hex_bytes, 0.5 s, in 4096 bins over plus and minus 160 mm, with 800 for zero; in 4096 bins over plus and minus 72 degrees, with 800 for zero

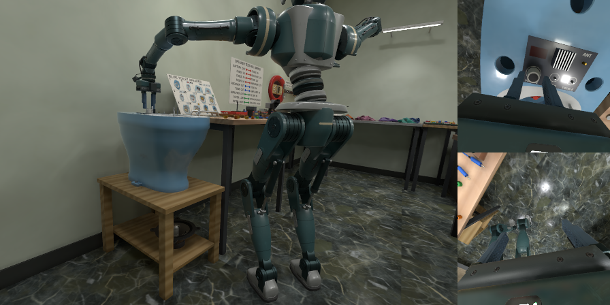R 486 -179 1466, 0 100 0, 94 0 33, 110. L -404 2 1185, 0 100 0, 60 0 80, 37. Base. Camera 846, 1 18 98, 100 -5 0

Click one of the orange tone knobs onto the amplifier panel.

800800800800800800000595AE14CB800800800AA2800800800
